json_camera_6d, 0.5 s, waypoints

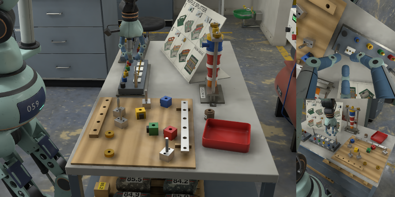R -62 -158 1300, 2 87 49, 11 -48 87, 22, tips 0 -20 146, 17 10 146, -17 9 146. Base. Camera 634, -3 -88 -48
{"arm": {"position": [-0.062, -0.158, 1.300], "rotation": [-0.993, -0.039, 0.108, 0.113, -0.485, 0.867], "gripper": 0.022, "thumb": [0.000, -0.020, 0.146], "index": [0.017, 0.010, 0.146], "middle": [-0.017, 0.009, 0.146]}, "base": [0.000, 0.000, 0.000]}

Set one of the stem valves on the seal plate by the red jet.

{"arm": {"position": [-0.015, -0.082, 1.205], "rotation": [-0.990, -0.046, 0.133, 0.138, -0.480, 0.866], "gripper": 0.024, "thumb": [0.000, -0.020, 0.146], "index": [0.017, 0.010, 0.147], "middle": [-0.017, 0.010, 0.146]}, "base": [0.000, 0.000, 0.000]}
